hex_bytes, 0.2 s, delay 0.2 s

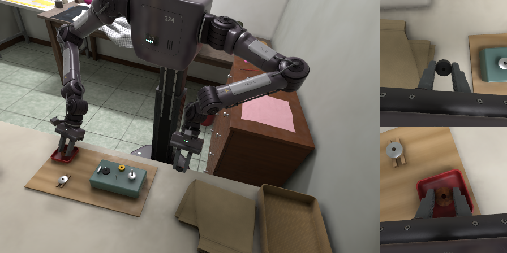R -420 805 619, -22 83 -51, -91 1 41, 31. L 71 646 480, -13 85 -51, -95 4 31, 27. Camera 840, 11 67 73, 99 -17 0

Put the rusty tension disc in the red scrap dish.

800807804800800800C377FF7FC800800800800DC8
